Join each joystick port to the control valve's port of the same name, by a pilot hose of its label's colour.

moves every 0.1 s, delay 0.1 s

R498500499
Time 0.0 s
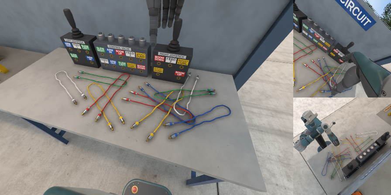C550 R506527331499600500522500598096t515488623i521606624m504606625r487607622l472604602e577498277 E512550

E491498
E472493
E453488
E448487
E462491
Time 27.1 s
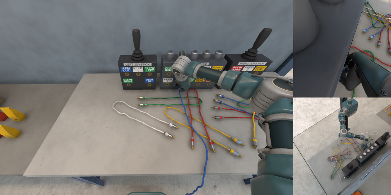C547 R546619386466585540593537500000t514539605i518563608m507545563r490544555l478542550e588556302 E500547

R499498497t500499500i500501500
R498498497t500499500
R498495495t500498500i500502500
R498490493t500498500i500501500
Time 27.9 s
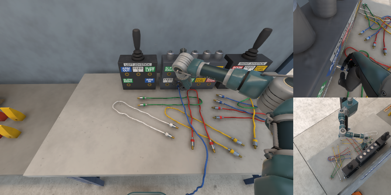C547 R545612382465585540593537502010t514531605i517568608m507544565r490543557l478541552e591553299 E500547

R477482476503471494500m500500506r500497504l500500502
R476489479504466493500t501499500i500498500r500498503l500500502
R476495482504464493500
R475498484505463494500r500500502
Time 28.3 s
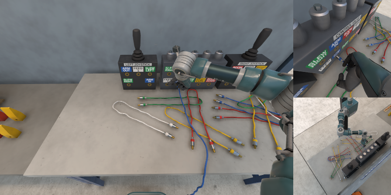C547 R536604372459587529588529538012t517528606i517567607m507543573r490540563l478540556e596549295 E500547

R475501485506463495500l500500502
R475503486507463496500r500501501e510502490
R475504487508463498500r500501501e511503489
R474506487508463499500l501499501e510505490
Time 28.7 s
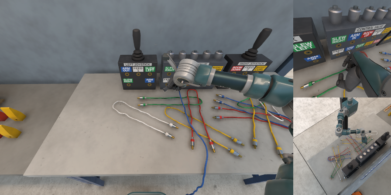C547 R526605365455588513558518580012t517528606i517567607m507543574r490540565l478540558e601550291 E500547

R473510487508463499500r500500501e507507493
R471512487508464500500e502508498
R470515488507470501500e497510504
R470518489505477502500e494509507
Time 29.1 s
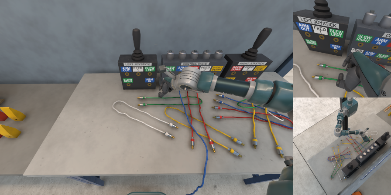C547 R514608360454589498508506599012t517528606i517567607m507543574r490540566l479539559e603552289 E500547

R475517491502487501500
R483512494
R492507497
hold
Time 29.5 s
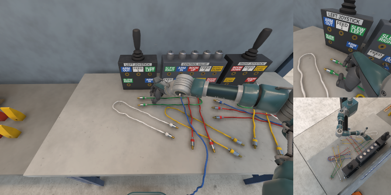C547 R505615356454588492486502599012t517528606i517567607m507543574r490540566l479539559e600555292 E500547

hold
hold
hold
R491504499
